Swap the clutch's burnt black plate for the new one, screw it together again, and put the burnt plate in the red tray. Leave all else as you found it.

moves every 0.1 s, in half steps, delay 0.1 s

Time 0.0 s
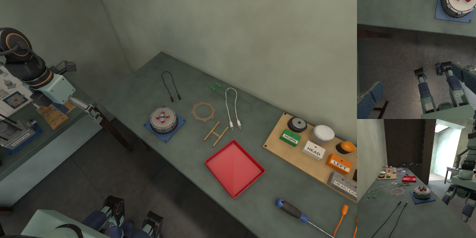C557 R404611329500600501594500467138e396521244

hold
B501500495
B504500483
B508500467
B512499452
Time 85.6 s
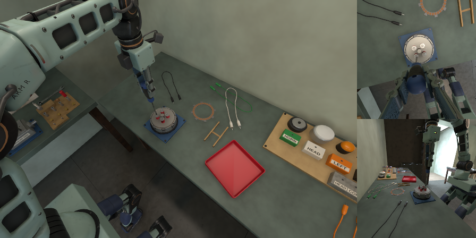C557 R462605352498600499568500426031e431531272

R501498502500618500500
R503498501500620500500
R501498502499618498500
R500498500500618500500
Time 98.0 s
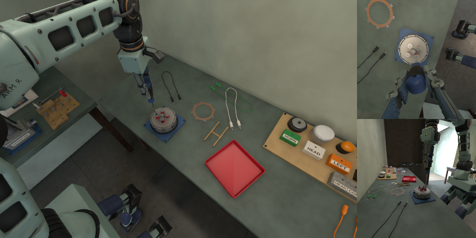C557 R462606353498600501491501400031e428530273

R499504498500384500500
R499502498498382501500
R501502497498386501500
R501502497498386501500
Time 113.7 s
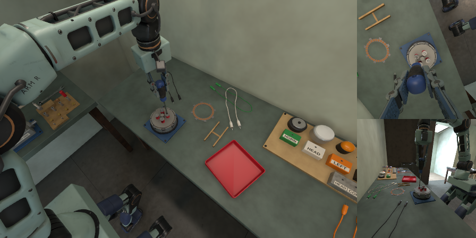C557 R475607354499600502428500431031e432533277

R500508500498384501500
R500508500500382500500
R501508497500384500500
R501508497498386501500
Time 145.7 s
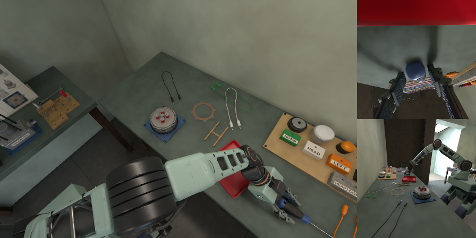C557 R583664257564561454559500581052e479563260

hold
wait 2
R490492507
R483480514e491482497
R475452520e479466495
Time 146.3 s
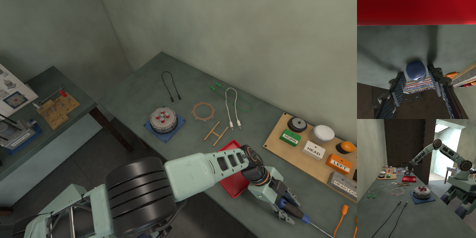C557 R582664258564562454559500581052e479563260

R470430521
R458410531507504503500
R449406543513508505477
R435424557519512506500
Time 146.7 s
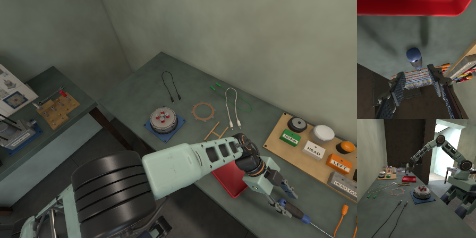C557 R576652262564562454559500581052e472552258

R419448573523514508500
R407470584524516510500e461468500
R403484585525516512500
R403496585525518512500
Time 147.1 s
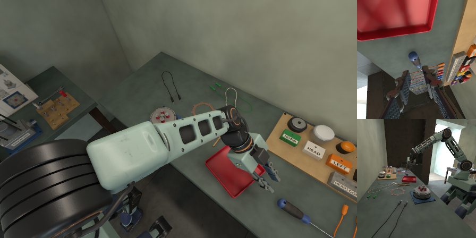C557 R559637278556573460567489574029e461542258

R404500586524518513500
R402502587525520514500
R403502585525520514500
R402502587524520513500e488494514
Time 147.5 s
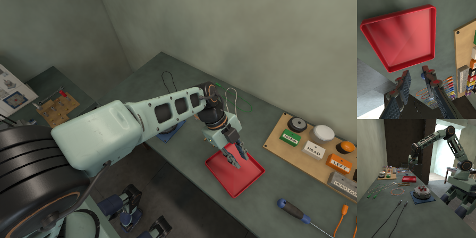C557 R540636295546582467575484564029e455538260

R404502586522520514500e492498513
R404502586521520517500
R402502587521522517500
R404500586520522515500
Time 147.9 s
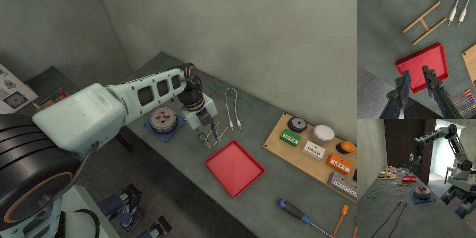C557 R517636316532592477586481547029e452537264

R405500583519520516500
R405502583517520517500
R404502586517522517500
R405502583517522517500e500512524
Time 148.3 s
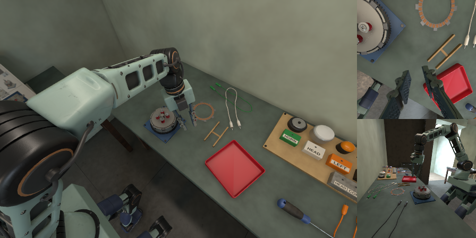C557 R499636332520597486594485532029e450538269

R406502582517522517500e503512525
R415508574514520517500e502514528
R426512566512516514500
R450514544508510509500
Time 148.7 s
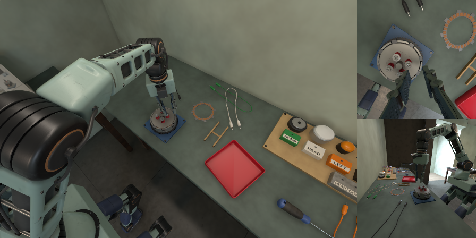C557 R476637353505600496599496513029e449540275

R472512527505506507500
R491508511
hold
hold
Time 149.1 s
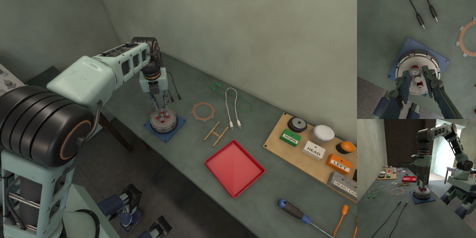C557 R469639360500600500600500507029e449542279

hold
hold
R496510498
R495520496
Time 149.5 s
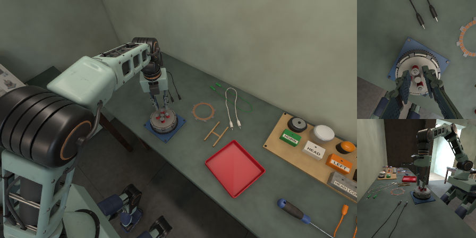C557 R469639360500600500600500507029e450542279

R496522498
R499520498
R500514500
hold
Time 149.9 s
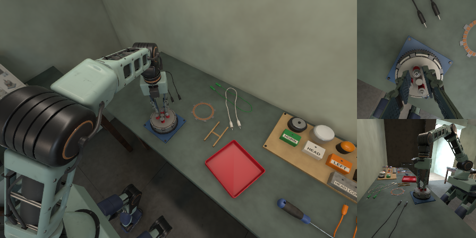C557 R468644359500600500600500507029e450543279

hold
hold
R500498500500500500471
hold
hold
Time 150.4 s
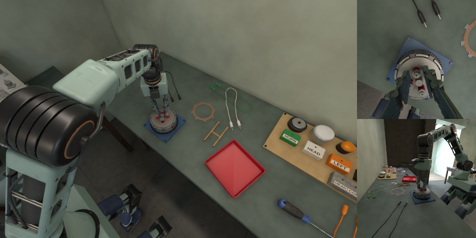C557 R468644359500600500600500507028e450543280

hold
hold
hold
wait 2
R500500500502488499500
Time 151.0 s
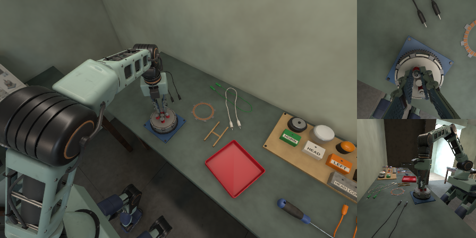C557 R468644359500600500600500507018e450543279

R500500500502478499500
R500496500500480500500
R500492500500488500500
R500488500
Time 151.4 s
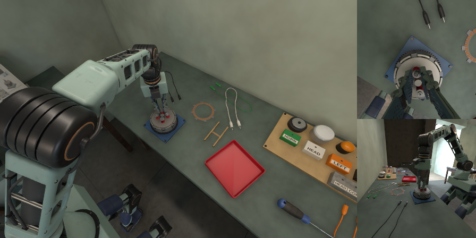C557 R468644359500600501598500519018e451543279

R500488500
R500494500
R500498500
hold
